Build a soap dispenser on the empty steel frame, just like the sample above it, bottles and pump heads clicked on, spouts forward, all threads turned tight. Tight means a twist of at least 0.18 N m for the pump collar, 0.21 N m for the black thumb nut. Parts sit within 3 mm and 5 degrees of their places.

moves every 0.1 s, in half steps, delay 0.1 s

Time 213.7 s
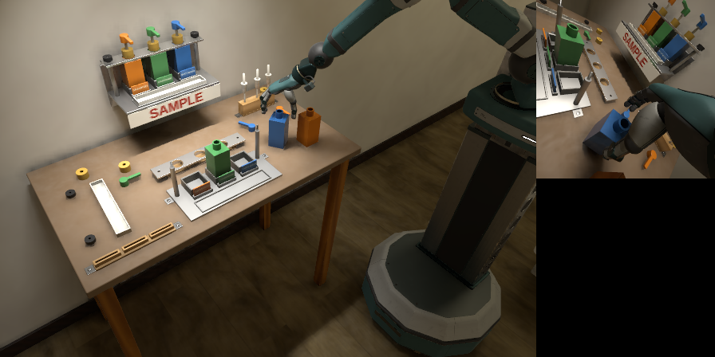C543 R512688534498600495405500532084t515497624i521597625m504597625e605577515

R502534499
R502534499t500506500i500495500m500495500
R500526500t500506500i500495500m500495500
R501518502t500506500i500495500m500495500
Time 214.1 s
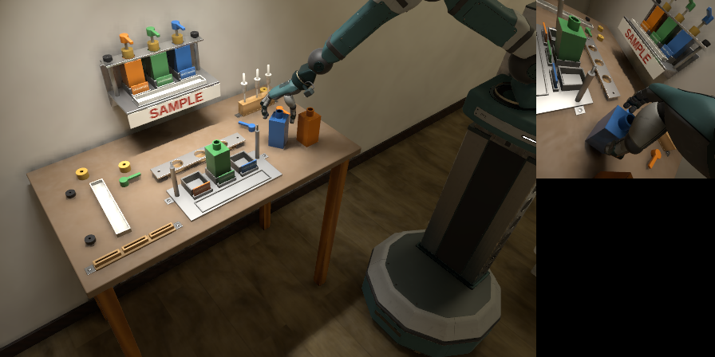C543 R512694533498600495405500532073t515503624i521592625m504592625e603580515

R501512502t500506500i500495500m500495500
R502508499t500505500i501495500m500495500
Rt500505500i501495500m500495500
Rt500504500i500495500m500495500
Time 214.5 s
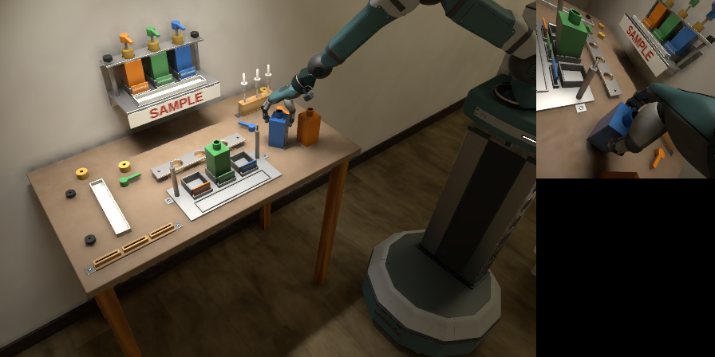C543 R512697534498600495405500532061t515510624i521586625m504586625e602582515

Rt500504500i500495500m500495500
Rt500504500i500495500m500495500
Rt500499500i500495500m500495500
Rt500507500m500498500
Rt501523496i499487498m500494498
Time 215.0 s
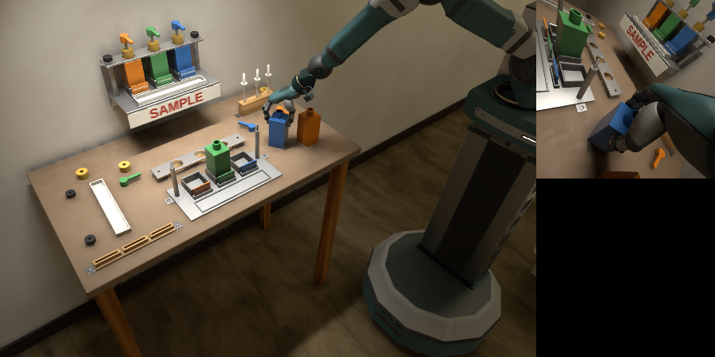C543 R513697533498600495405500532051t515513624i521579626m504579626e602582515

Rt503538490i499479495m500490497
Rt504540488i499475494m500487496
Rt504541487i500473493m501485496
hold
